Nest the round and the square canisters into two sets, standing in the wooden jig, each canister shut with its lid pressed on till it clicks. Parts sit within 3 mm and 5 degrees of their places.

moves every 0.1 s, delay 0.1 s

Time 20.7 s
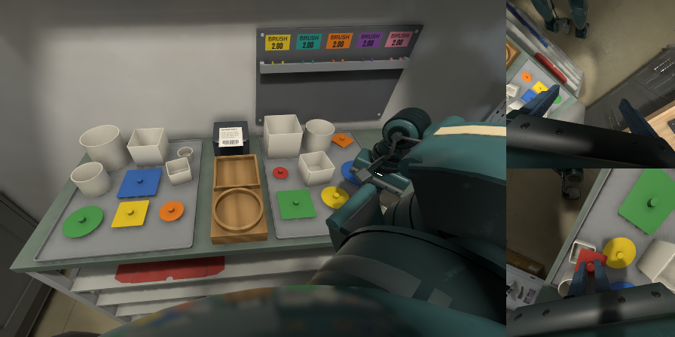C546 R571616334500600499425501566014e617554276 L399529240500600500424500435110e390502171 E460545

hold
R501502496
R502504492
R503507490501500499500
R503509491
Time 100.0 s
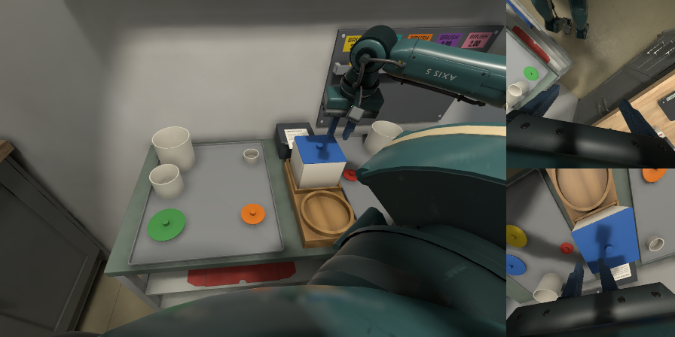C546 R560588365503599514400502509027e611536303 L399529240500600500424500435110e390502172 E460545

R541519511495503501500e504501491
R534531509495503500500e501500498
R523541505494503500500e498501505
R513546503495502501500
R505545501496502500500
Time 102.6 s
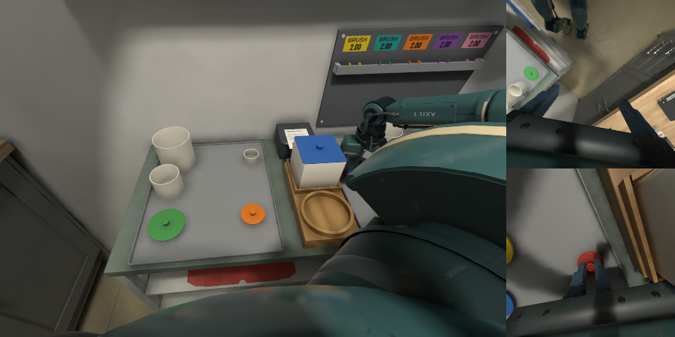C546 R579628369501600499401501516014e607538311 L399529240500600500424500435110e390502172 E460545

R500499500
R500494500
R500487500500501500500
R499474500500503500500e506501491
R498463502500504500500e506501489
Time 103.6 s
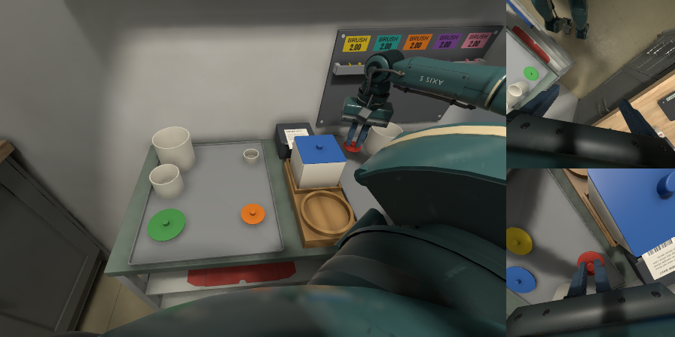C546 R570601379501600499406501534014e605538314 L399529240500600500424500435110e390502172 E460545

R464496537500512500500
R460501535500513500500
R458502530501513499500
R454503523501513499500
R450503515501513500500
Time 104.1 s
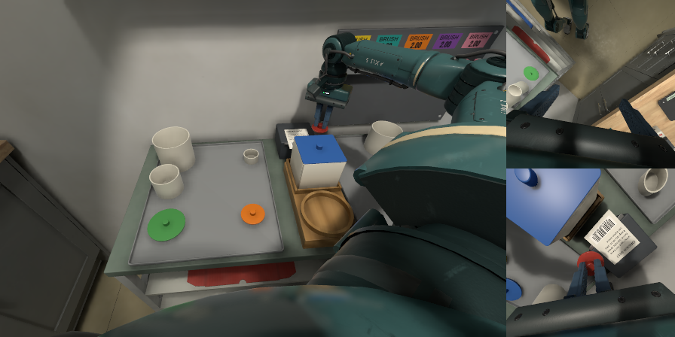C546 R548601396502600499417502555014e586541333 L399529240500600500424500435110e390502171 E460545

R448503506501513500500e470501519
R448502498501513500500e473498516
R449502492500512501500
R450503487500511501500
R452507485500510500500
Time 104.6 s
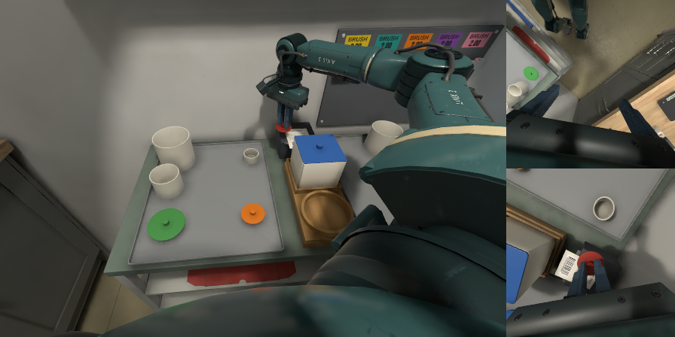C546 R520602395501600499432501573014e571541341 L399529240500600500424500435110e390502172 E460545

R456512485500509500500
R467521489500508500500
R479528493500506501500
R490525496500504501500
R497517499
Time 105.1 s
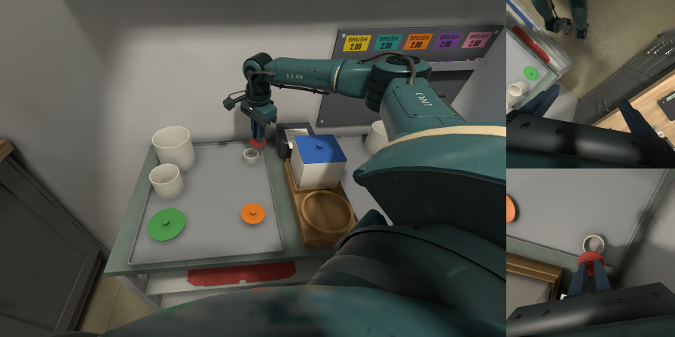C546 R505613390501600499442501581014e562545344 L399529240500600500424500435110e390502172 E460545

R499508500
hold
hold
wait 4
R500500501
hold
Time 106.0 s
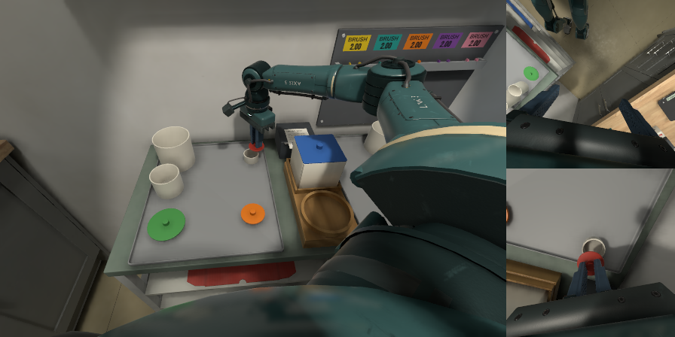C546 R505615390501600500442501582014e562546344 L399529240500600500424500435110e390502172 E460545

hold
hold
R496501499
R491504499
R490508499
R491510499
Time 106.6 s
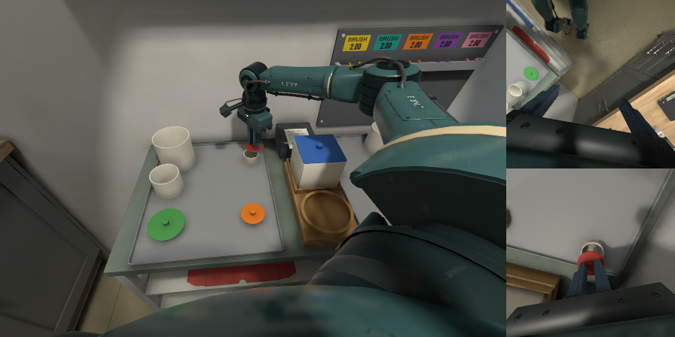C546 R502617389501600500442501582014e559547345 L399529240500600500424500435110e390502172 E460545

R494510500
R498510500
R500509500
R500508500
R500509500
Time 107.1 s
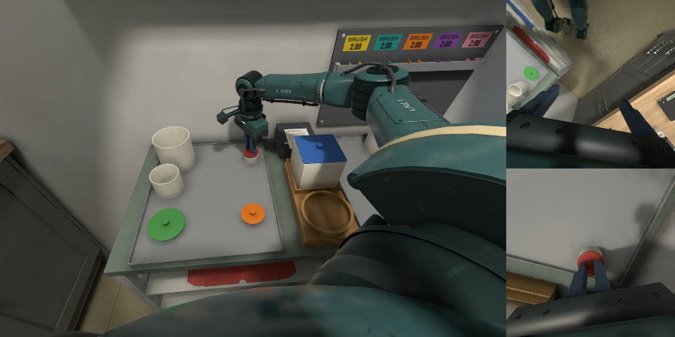C546 R500622389501600500442501582014e557549345 L399529240500600500424500435110e390502172 E460545

R500509500
R501510500
R501511500
R500511500
R500510500
R501506500
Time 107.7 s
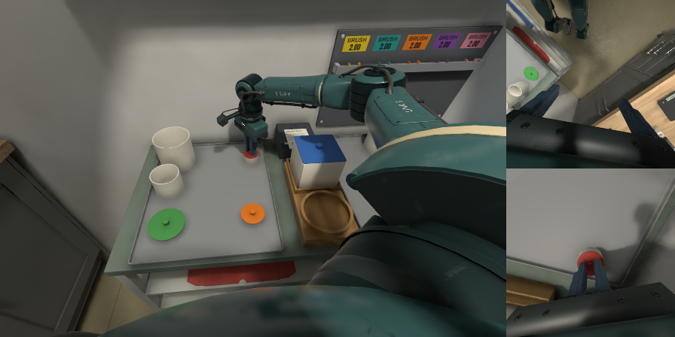C546 R500623390501600500442501582014e556550346 L399529241500600500424500435110e390502172 E460545

R501501500
R501492500
R500482500
R500473499
R500471499
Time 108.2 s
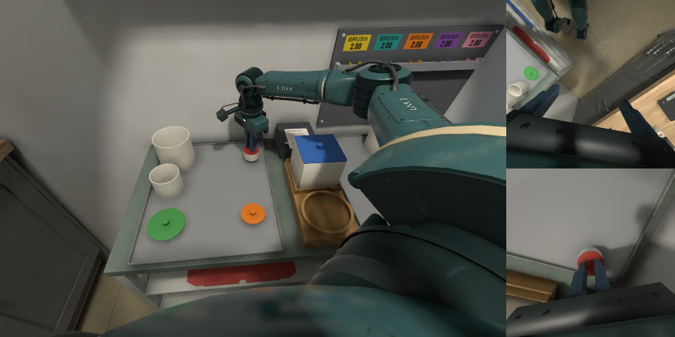C546 R500616389501600500442501582014e558547345 L399529240500600500424500435110e390502172 E460545

R500475500
R500480501
R500489500
hold
R500500500
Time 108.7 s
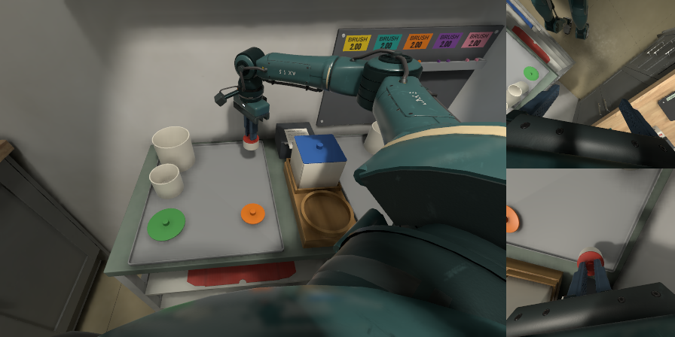C546 R500607389501600500442501582014e559544345 L399529240500600500424500435110e390502172 E460545

hold
hold
R500494500
R500485500
R500471500
R501460499
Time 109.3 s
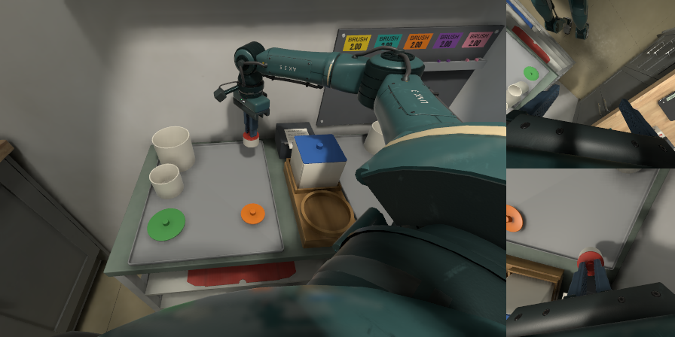C546 R500601389501600500442501582014e560542345 L399529240500600500424500435110e390502172 E460545

R505452498500501500500
R512450496e510481497
R525457491
R537467487499501499500
R546481485
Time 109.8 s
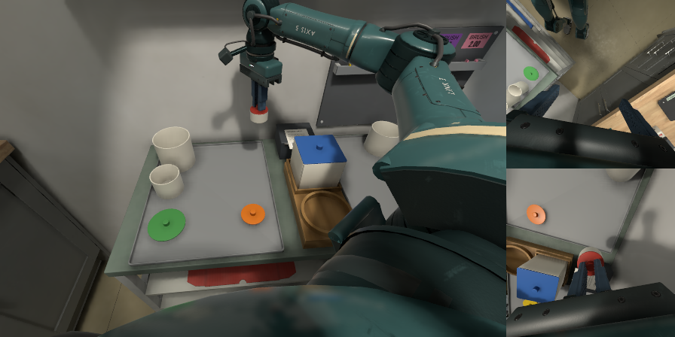C546 R510578386501600500443501582014e569535342 L399529240500600500424500435110e390502172 E460545

R550493483
R552501482500501500500
R552503482
R552504482
R552504482499501500500
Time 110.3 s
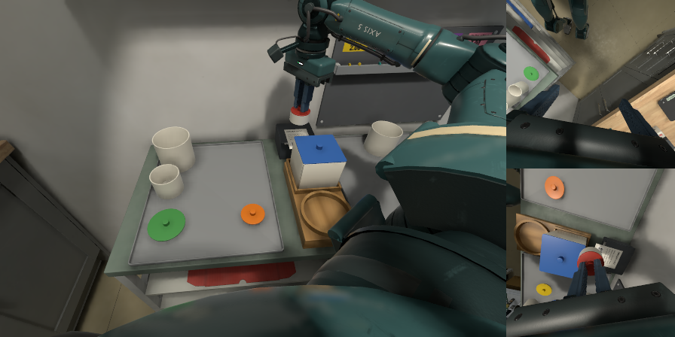C546 R538577376501600500444500583014e592537328 L399529240500600500424500435110e390502172 E460545

R552504482
R552504482500501499500
R552504482500501499500e527506462
R552504482e523508462
R552504483499501500500e521509461
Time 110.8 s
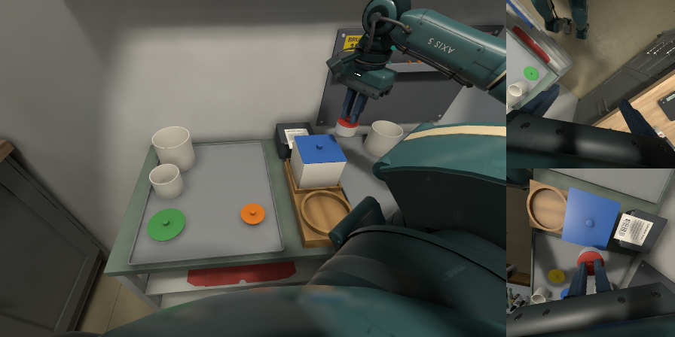C546 R566578366501600500446501584014e609540308 L399528240500600500424500435110e390501172 E460545

R552504482e518502462
R551505482500501500500e516495461
R551504482500502500500e514489461
R552503482e509490463
R552503483e507495467
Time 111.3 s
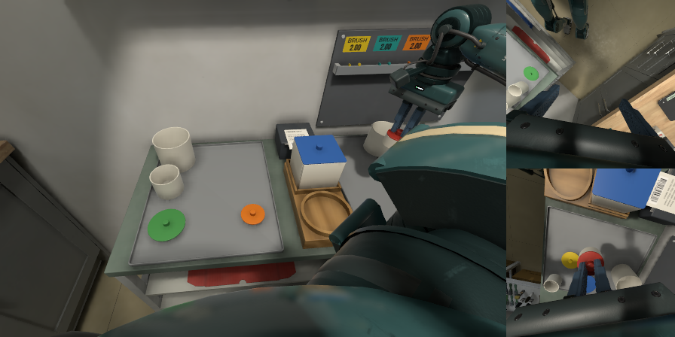C546 R594581356500600499448501585014e617539287 L399530240500600500424500435110e390502171 E460545

R552504483500501499500e505500471
R553504482e504502474
R552504482
R552505482500501500500
R551507483
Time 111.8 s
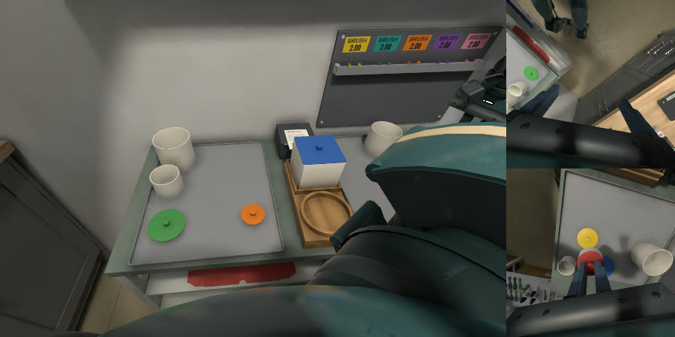C546 R622583346500600499449501586014e619539273 L399529240500600500424500435110e390502171 E460545

R550510483500501499500e501504488
R546520484
R539531487
R528538491
R516540495500501500500e499514499
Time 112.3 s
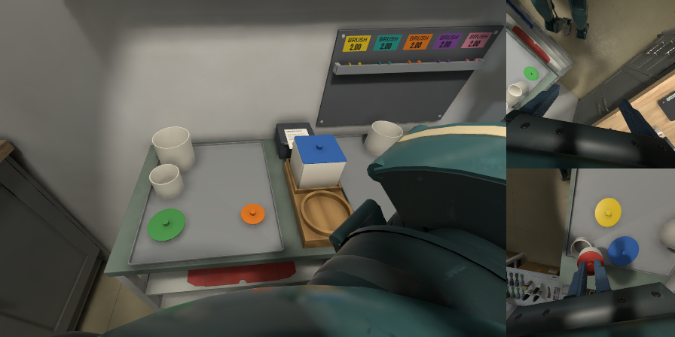C546 R645596339500600499449501586014e619541269 L399529240500600500424500435110e390502172 E460545

R507531498e499515501
R502519500
R500509500
hold
hold
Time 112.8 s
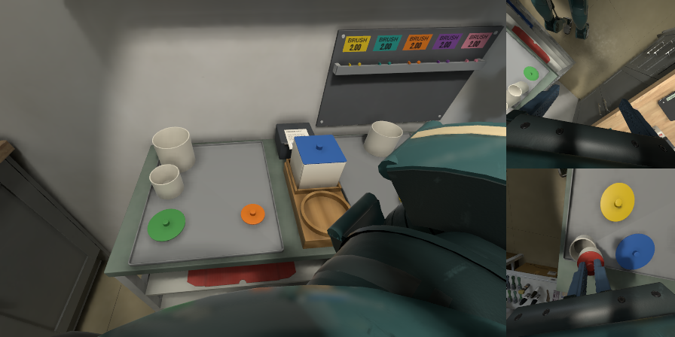C546 R647606338500600499450501587014e618546270 L399529240500600500424500435110e390502171 E460545

hold
R500501495
R499503491
R499506489
R499508490
R500510494
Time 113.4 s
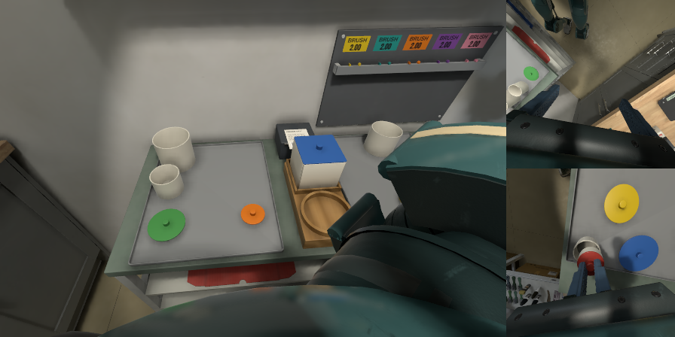C546 R646608334500600499450501587014e618547265 L399529240500600500424500435110e390502172 E460545

R500513498
R500517500
R500519500
R500520500
R500519500e499511503
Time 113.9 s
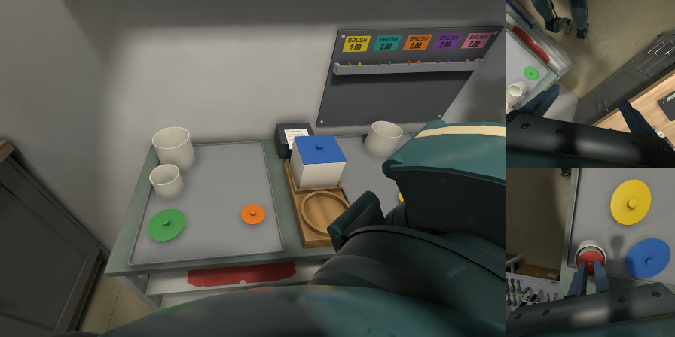C546 R646616333500600498450502587014e618550266 L399529240500600500424500435110e390502171 E460545

R500515500
R500510500
hold
R500501500
hold
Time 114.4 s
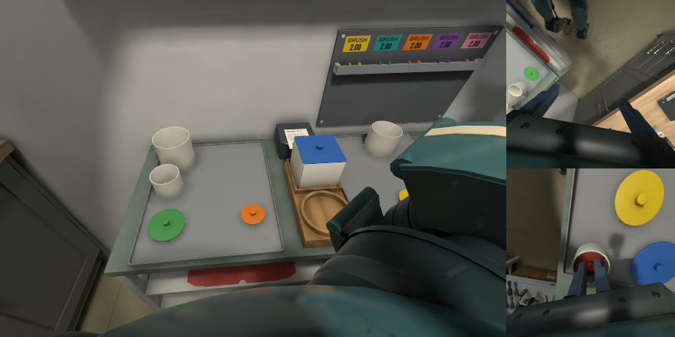C546 R647622333500600499450501587014e618552266 L399529241500600500424500435110e390502172 E460545

hold
R500500500
R500500500500500500513
hold
R500499500
hold
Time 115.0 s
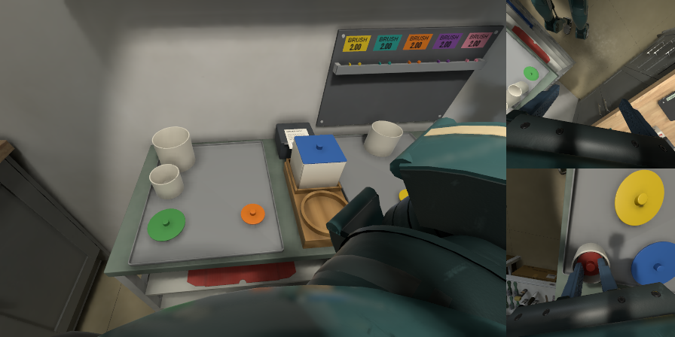C546 R646622333500600499450501587027e618552266 L399529240500600500424500435110e390502172 E460545

hold
hold
R500494500
R498488500
R489485500
R478486500
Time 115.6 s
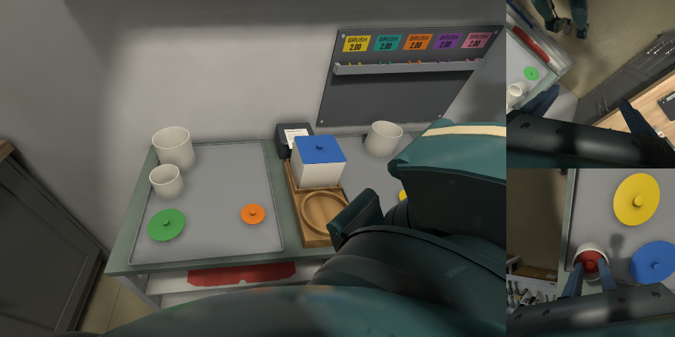C546 R646618333500600499450501587027e618550265 L399529240500600500424500435110e390502172 E460545

R465487500e499498487
R454489500
R448489500
R447489500e500496495
R447489500e500499498
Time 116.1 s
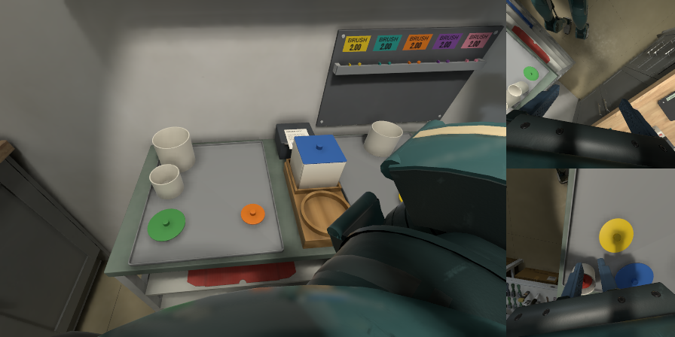C546 R623611333501600499450502587027e618548260 L399529240500600500424500435110e390502172 E460545

R447489500e500500503
R446489500e501499507
R446489500e502498511
R446489500e502500516
R446489500e501501523
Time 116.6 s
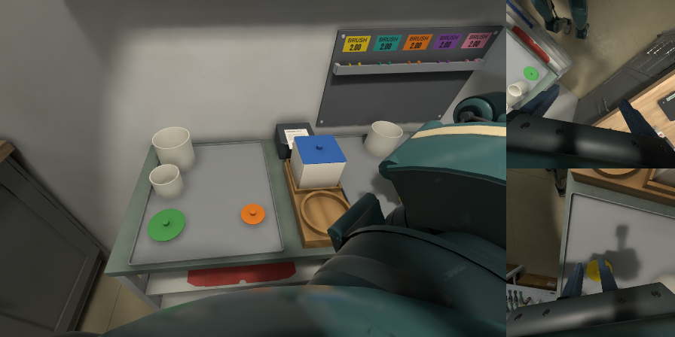C546 R594605334501600499450501587027e618547264 L399529240500600500424500435110e390502172 E460545

R446489500e501501527
R447489500e499498534
R446489500e497497540
R446489500e494498545
R447489500e490498549
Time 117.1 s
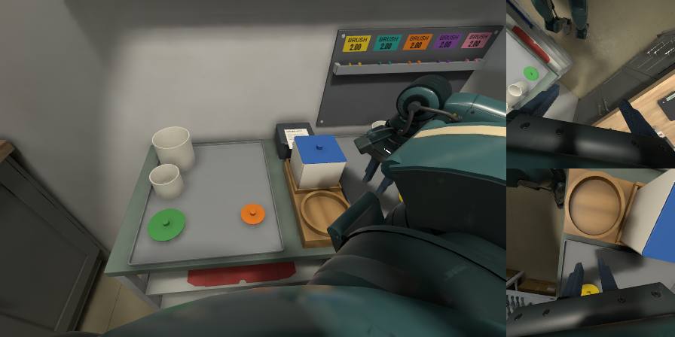C546 R565599334502600499450501587027e617546284 L399529240500600500424500435110e390502172 E460545

R447489500
R447489500
R446489500
R446489500
R447489500
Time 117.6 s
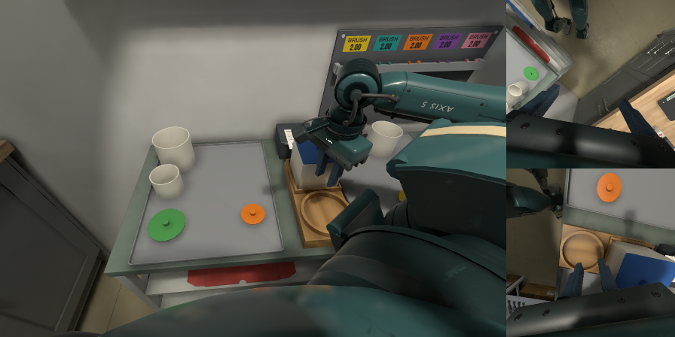C546 R536593334502600500450501587027e604541314 L399529240500600500424500435110e390502172 E460545

R447491500
R447496500
R450508500
R457521500e458494528
R470536500
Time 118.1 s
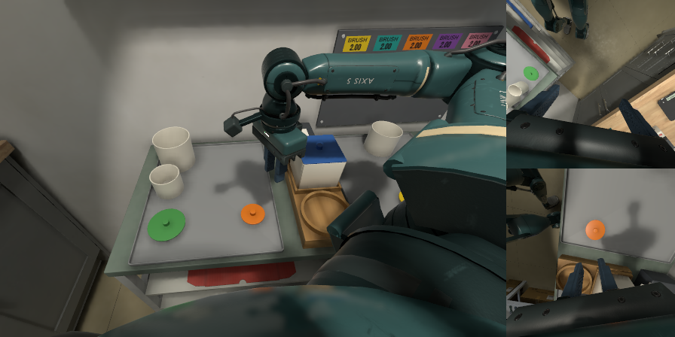C546 R508593334502600500450501587027e580536337 L399529240500600500424500435110e390502172 E460545

R482545501
R492549501
R498545501
R501533500
R502520500
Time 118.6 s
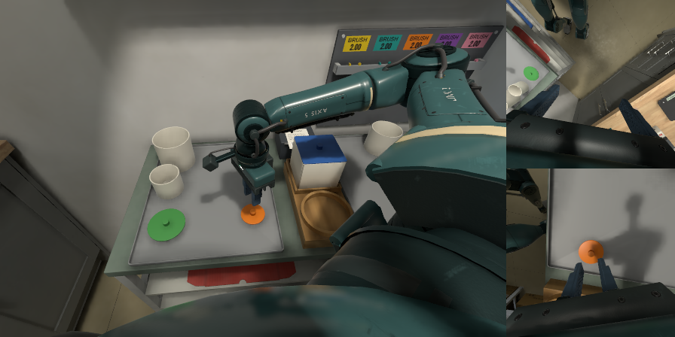C546 R501616334502600500450501587027e572542341 L399529240500600500424500435110e390502171 E460545

R501509500
hold
hold
R501500500
R501501500
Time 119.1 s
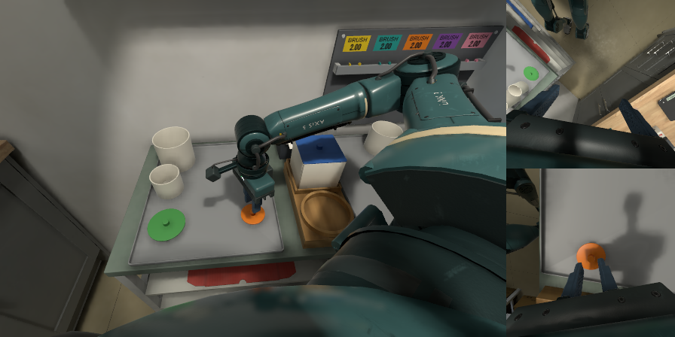C546 R501620334501600500450500587027e572542341 L399529240500600500424500435110e390502172 E460545

R500507500
R500512500
R500514501
R500514501500501500500
R501513500
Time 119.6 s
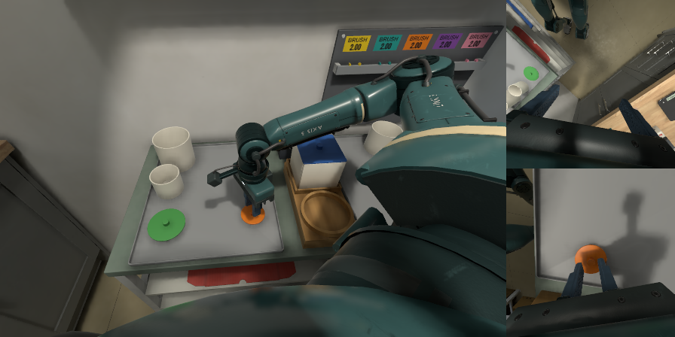C546 R501625335501600500450501587027e571545341 L399529240500600500424500435110e390502172 E460545

R500510500
R500506500e498499501
hold
hold
hold
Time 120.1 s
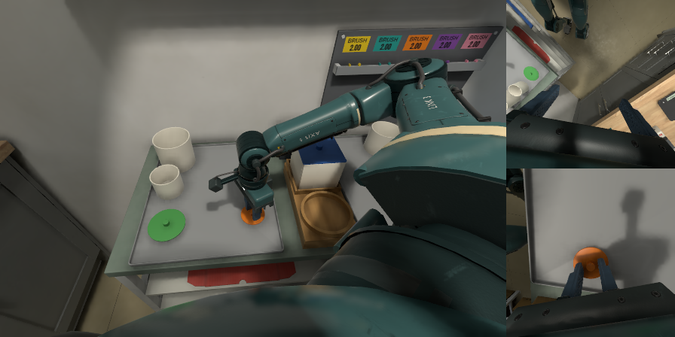C546 R501629335501600500451501587027e570545342 L399529240500600500424500435110e390502171 E460545

R500500500500500500473
hold
hold
hold
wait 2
R500497500
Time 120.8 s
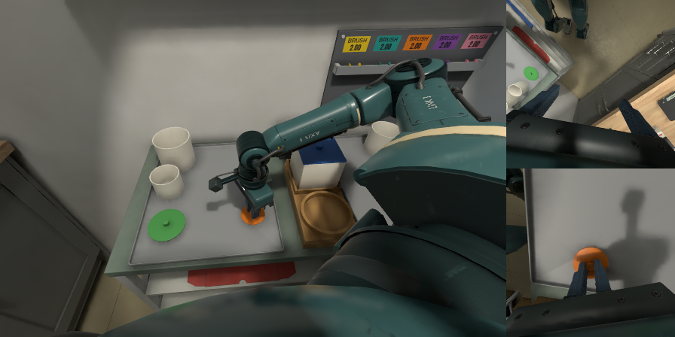C546 R501629335501600500451501587014e570545341 L399529240500600500424500435110e390502171 E460545

R500490500
R503479500
R507466500
R517460499
R530463498
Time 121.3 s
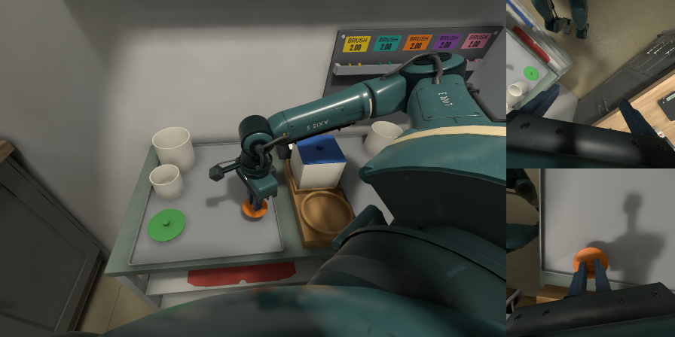C546 R505615334501600500451500587014e577541338 L399529240500600500424500435110e390502171 E460545

R542473497
R551486497
R555496497
R556500498e546505446
R556501498e542506442
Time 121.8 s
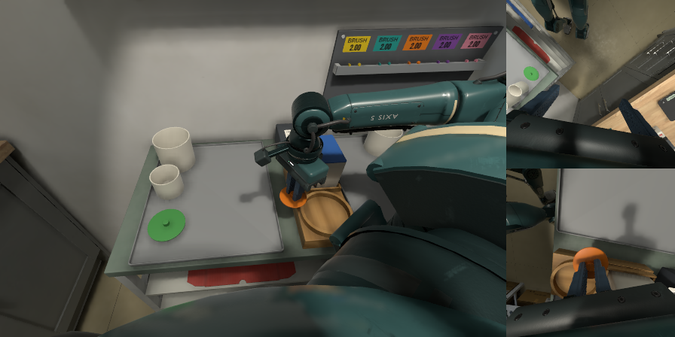C546 R532607333501600500451500587014e603541316 L399529240500600500424500435110e390502171 E460545

R556502498e534506440
R555502499
R556502500
R556501501
R556501502e509499451
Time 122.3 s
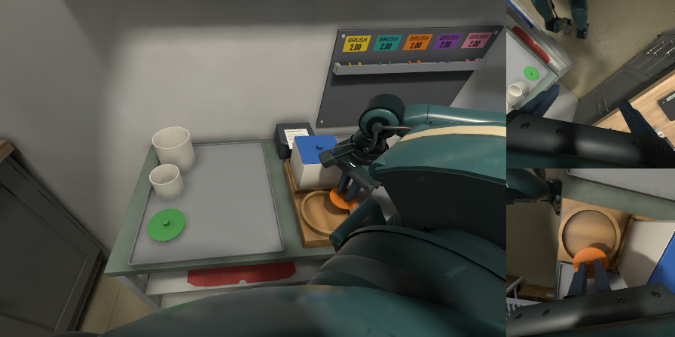C546 R562608332501600499451501587014e617541284 L399529240500600500424500435110e390502172 E460545

R556501503e505500457
R555502503e502499465
R555502504e500498473
R556502505e500498477
R556501505e499498485
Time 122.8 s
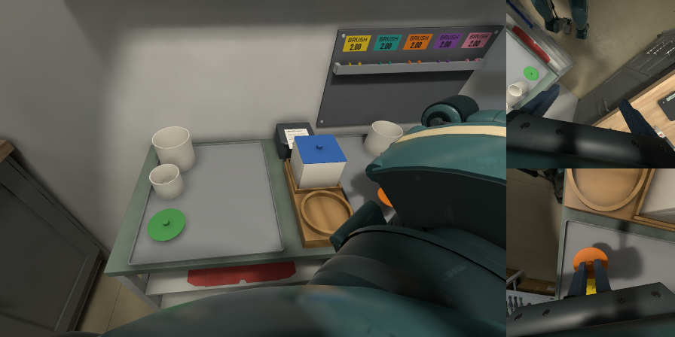C546 R592609334500600499451501587014e619541266 L399529240500600500424500435110e390502172 E460545

R556501506e500498490
R555501507e500500496 Le500502501
R555502508e500501501
R555501508e500503505
R555502508e501502511
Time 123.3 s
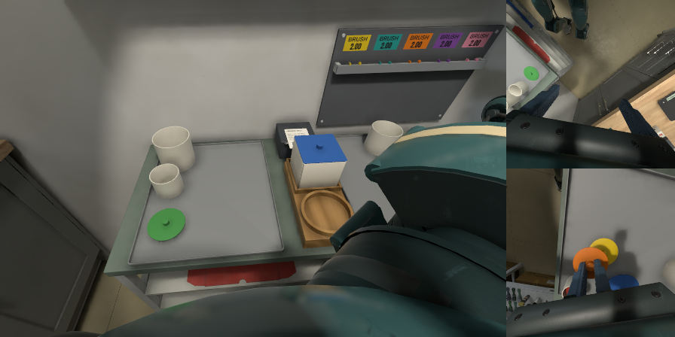C546 R622610337500600499451501587014e619542264 L399529240500600500424500435110e390502171 E460545

R552502509e500503515
R548501509e500504516
R539501507e500503517
R527502504
R514500503
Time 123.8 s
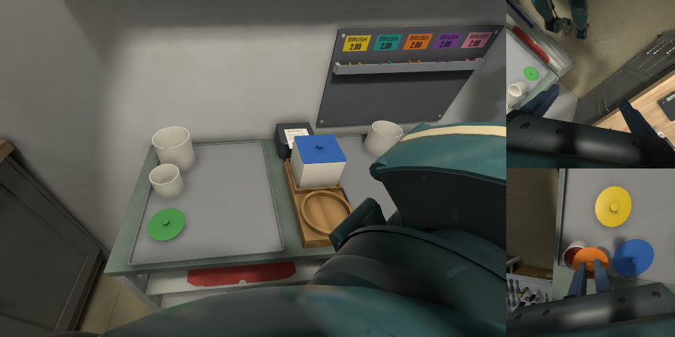C546 R645610340500600499451501587014e619543272 L399529240500600500424500435110e390502172 E460545

hold
R500500501
hold
hold
R500502493
R500504486
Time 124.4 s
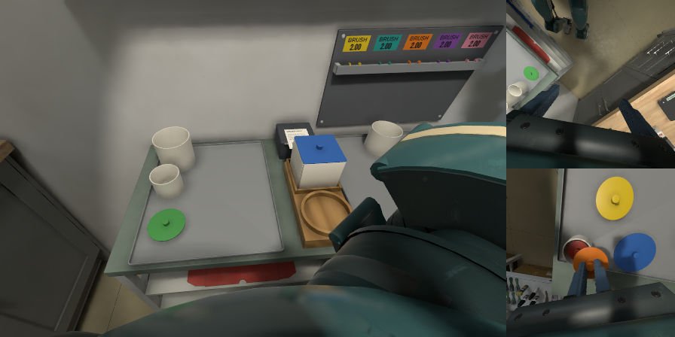C546 R647610340500600499451501587014e619543272 L399529240500600500424500435110e390502172 E460545

R500507482
R500509484
R500510490
R500510497
R500509500
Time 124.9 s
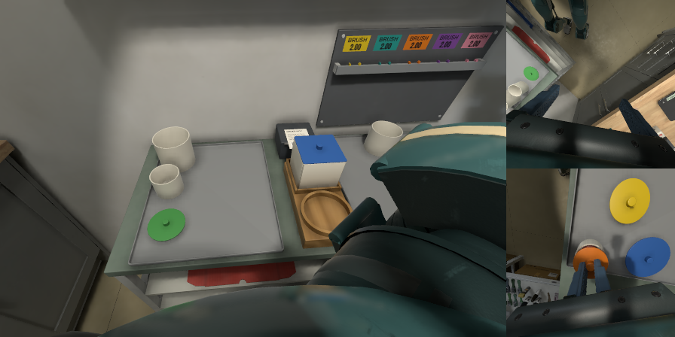C546 R647614333500600499451501587014e619544267 L399529240500600500424500435110e390502172 E460545

R500509500
R500508500
R500508500
R500510500
R500511500
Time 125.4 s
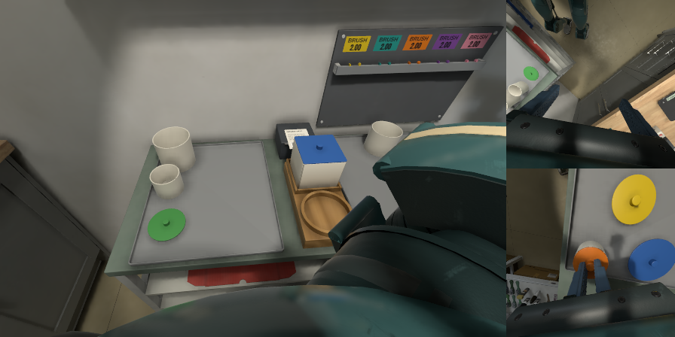C546 R647618334501600499451501587014e619545268 L399529241500600500424501435110e390502172 E460545

R501511500
R501510500
R501506500e500505500
R500501500e500504499
R500494500
R500488500
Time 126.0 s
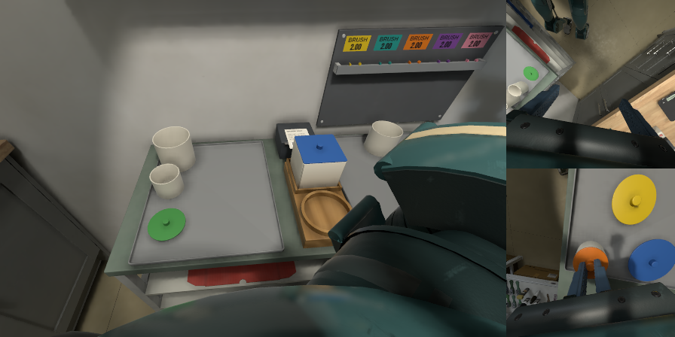C546 R647617333500600499451501587014e618545266 L399529240500600500424500435110e390502172 E460545

R500482500
R500482500
R500489500
hold
hold
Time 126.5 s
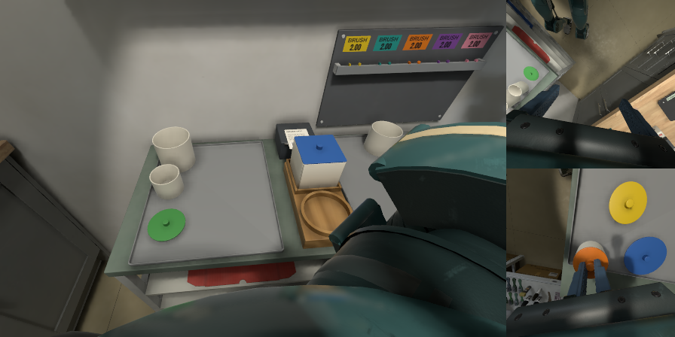C546 R647610333500600499451501587014e619542266 L399529240500600500424500435110e390502172 E460545

hold
R500493500
R500485500
R500472500
R500460500e500488498
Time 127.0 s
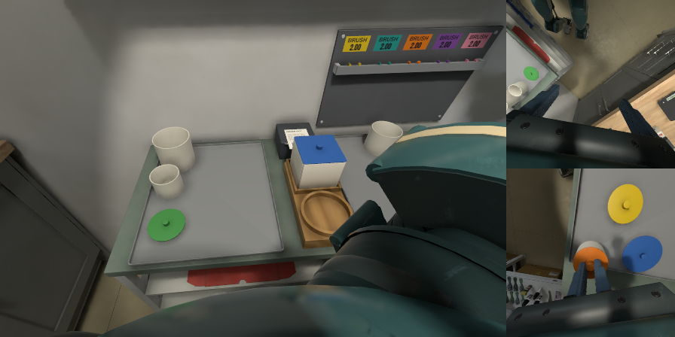C546 R647604333501600499451501587014e619539265 L399529240500600500424500435110e390502172 E460545

R498452501
R494450502
R484452505
R473457509
R462468514e499490506
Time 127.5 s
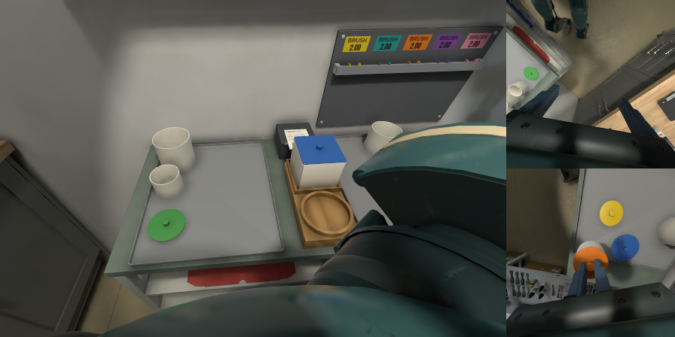C546 R640578336501600499451501587014e618529265 L399529240500600500424500435110e390502172 E460545

R455481517
R451491519
R449497519
R449500519e500501518
R449501518e499501523
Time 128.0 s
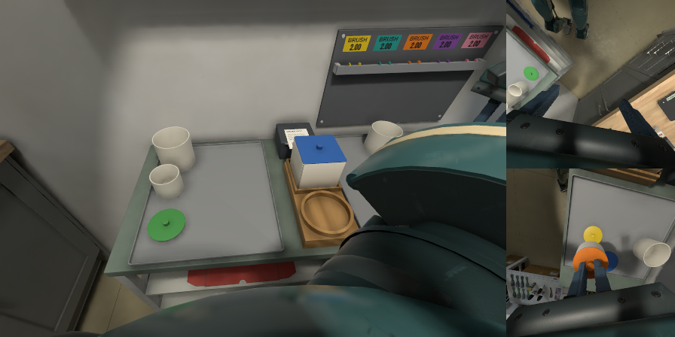C546 R614573346501600499451502587014e618527272 L399529240500600500424500435110e390502172 E460545

R449500518e498500525
R448500517e497501528
R448500516e496503530
R448500514e494503532
R448500513e492504534
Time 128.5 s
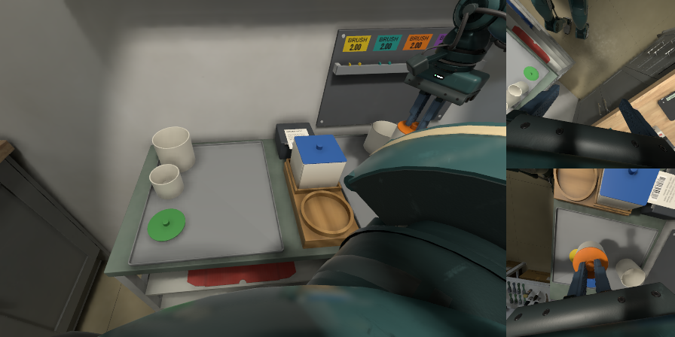C546 R586573355501600499451502587014e616528288 L399529240500600500424500435110e390502172 E460545

R447500513e490507536
R446500512
R446500510
R447500508
R447500508
